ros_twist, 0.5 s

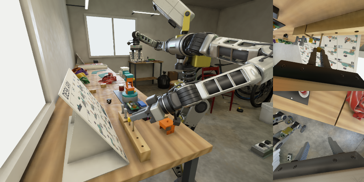R 330 -390 267, 0 0 -100, 74 -68 0, 64. L 387 439 105, 80 -32 -50, 37 93 0, 14. Base. Camera 405 864 352, -6 -95 -32, -100 6 -1

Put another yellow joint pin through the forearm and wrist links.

right_twist: {linear: {x: 0.000, y: 0.000, z: 0.000}, angular: {x: 0.00, y: 0.00, z: 0.00}}
right_gripper: {position: 0.064}
left_twist: {linear: {x: -0.097, y: -0.156, z: 0.103}, angular: {x: -0.01, y: -0.10, z: -0.52}}
left_gripper: {position: 0.000}
cmd_vel: {linear: {x: 0.000, y: 0.000}, angular: {z: 0.000}}
